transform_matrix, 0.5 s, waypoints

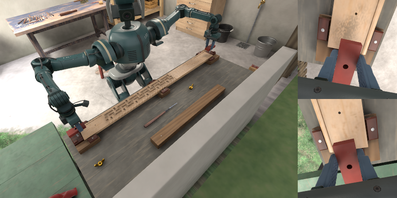R 294 -545 910, -1 1 -100, 100 1 -1, 35. L 291 555 910, -1 -1 -100, -100 0 1, 35. Base. Camera 899 -539 1576, -55 41 -73, 65 76 -6
right matrix: -0.005 1.000 -0.014 0.294 1.000 0.005 0.013 -0.545 0.013 -0.014 -1.000 0.910; gripper: 0.035
left matrix: 0.000 -1.000 -0.006 0.291 -1.000 0.000 -0.009 0.555 0.009 0.006 -1.000 0.910; gripper: 0.035
base: 0.000 0.000 0.000

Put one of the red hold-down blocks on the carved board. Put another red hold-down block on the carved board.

right matrix: -0.014 1.000 -0.010 0.295 1.000 0.014 0.001 -0.555 0.001 -0.010 -1.000 0.905; gripper: 0.001
left matrix: -0.004 -1.000 -0.007 0.291 -1.000 0.004 -0.008 0.567 0.008 0.007 -1.000 0.905; gripper: 0.000
